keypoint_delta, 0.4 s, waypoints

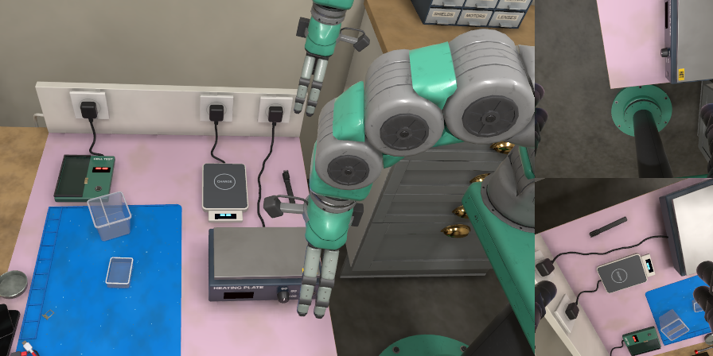R 142 606 800, -5 100 -3, -19 -4 -98, 118, tips 0 -67 146, 12 68 147, -12 68 147. L 128 622 410, 0 100 0, 9 0 100, 126, tips 0 75 145, 12 -74 147, -12 -74 147. Camera 957, 7 74 67, 100 -10 0

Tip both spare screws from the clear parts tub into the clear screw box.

R424553497505520438415463498t500503500i500497500m500497500 L500500500
